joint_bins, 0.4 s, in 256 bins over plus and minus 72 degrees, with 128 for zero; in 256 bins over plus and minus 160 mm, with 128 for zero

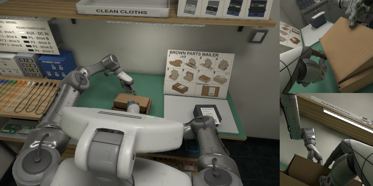R joints 60 23 -97 108 -39 -98 117, 583 81 945, 82 24 -52, 55 -7 83, 11, tips 15 31 133, 17 67 135, 7 47 72, -11 45 64. L joints 85 30 -122 31 -9 77 84, 731 131 890, -17 5 -98, 10 99 3, 0, tips 27 -85 102, 31 -118 131, 5 -43 71, -10 -41 63. Torso joints 695. Base. Camera -44 -56 1661, 71 9 -70, 12 -99 0

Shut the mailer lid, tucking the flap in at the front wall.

127 128 129 130 130 128 128 29 128 127 128 128 129 128 128 128 127 128 129 128 128 128 128 128 128 128 128 0 128 128 128 127 127 128 128 128 128 128 128 128 128 128 128 128
